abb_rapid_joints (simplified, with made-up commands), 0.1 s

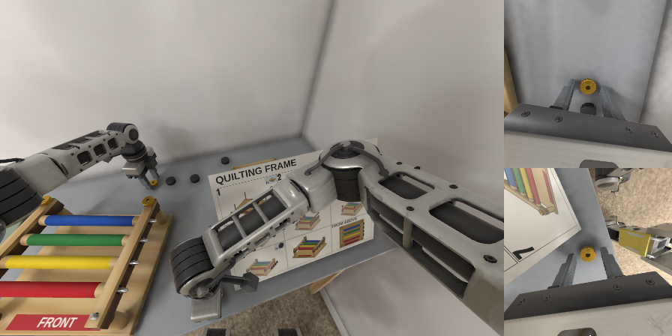R joints 74 -8 -113 106 -112 76 -158, 207 86 23, 0 0 -100, -99 -14 0, 46. L joints 65 39 -75 48 76 -77 96, 553 371 23, 0 0 -100, 100 -4 0, 46. Torso joints 427. Base. Head 0 45. Camera 122 0 523, 71 0 -71, 0 -100 0
T_ROB_R: MoveAbsJ [73.6,-7.9,-112.9,105.8,-111.9,75.8,-158.2], v10, fine, tool0;
T_ROB_R: g_MoveTo 45.5;
T_ROB_L: MoveAbsJ [65.2,38.6,-75.0,47.9,76.3,-76.6,96.2], v10, fine, tool0;
T_ROB_L: g_MoveTo 45.9;
Set_torso [427.5];
Set_base [0.0,0.0,0.0];
Set_head [-0.1,45.0];

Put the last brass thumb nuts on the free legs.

T_ROB_R: MoveAbsJ [72.8,-8.0,-113.8,104.9,-112.7,74.9,-158.4], v80, fine, tool0;
T_ROB_L: MoveAbsJ [64.5,38.0,-74.8,46.7,76.1,-75.6,95.7], v80, fine, tool0;
Set_base [-0.1,0.0,0.0];
